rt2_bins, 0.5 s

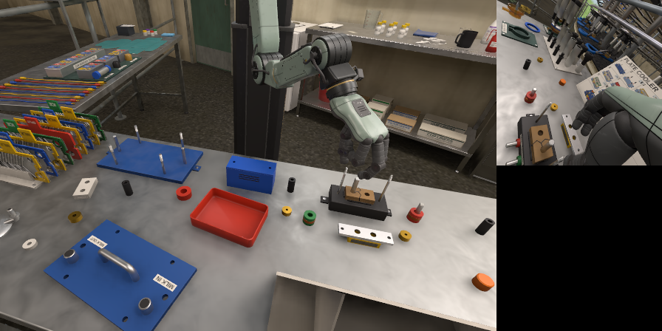R 556 348 153, 4 3 -100, 74 67 5, 43, tips 19 25 149, 31 87 150, 9 87 150, -13 49 79. Camera 1079 192 518, -77 -16 -62, -21 98 2

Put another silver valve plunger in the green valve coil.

0 116 143 106 131 128 128 161 128 128 128 128 128 128 128 128 128 128 128 128
